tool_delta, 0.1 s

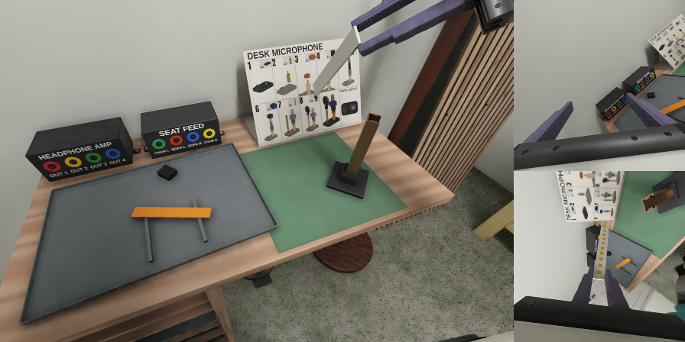R 160 111 386, -76 60 27, 23 63 -74, 27. L -460 144 184, -7 28 96, 92 40 -5, 128. Base. Head -13 46. Camera 494, 0 72 69, 100 0 0

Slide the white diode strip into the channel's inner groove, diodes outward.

R508490483501503518491 L500500500 B500500500 E500500
